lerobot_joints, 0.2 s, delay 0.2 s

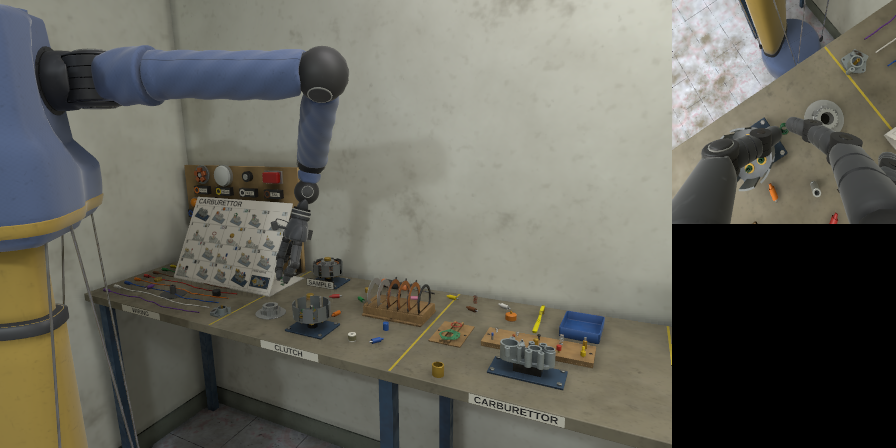R joints 88 109 -122 114 -68 5 77, 224 -662 153, -17 30 -94, 96 28 -8, 60, tips 0 -14 177, 15 12 178, -15 126 155. Torso joints 931. Base. Camera -1207 -716 632, 97 -7 -22, -9 -100 -4
{"j1.pos": 88.3, "j2.pos": 108.6, "j3.pos": -122.0, "j4.pos": 114.0, "j5.pos": -67.6, "j6.pos": 5.2, "j7.pos": 76.7, "grip.pos": 40, "thumb_x.pos": 0.0, "thumb_y.pos": -14.1, "thumb_z.pos": 176.9, "index_x.pos": 15.2, "index_y.pos": 11.5, "index_z.pos": 178.4, "middle_x.pos": -15.2, "middle_y.pos": 126.2, "middle_z.pos": 155.4, "t1.pos": 931.5, "forward.pos": 0.0, "left.pos": 0.0, "turn_left.pos": 0.0}

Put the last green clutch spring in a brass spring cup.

{"j1.pos": 87.6, "j2.pos": 114.3, "j3.pos": -122.3, "j4.pos": 106.0, "j5.pos": -67.5, "j6.pos": 9.3, "j7.pos": 74.9, "grip.pos": 30, "thumb_x.pos": 0.0, "thumb_y.pos": -6.4, "thumb_z.pos": 174.4, "index_x.pos": 15.2, "index_y.pos": -0.4, "index_z.pos": 173.3, "middle_x.pos": -15.2, "middle_y.pos": 125.9, "middle_z.pos": 155.5, "t1.pos": 928.8, "forward.pos": 0.2, "left.pos": 0.0, "turn_left.pos": 0.0}
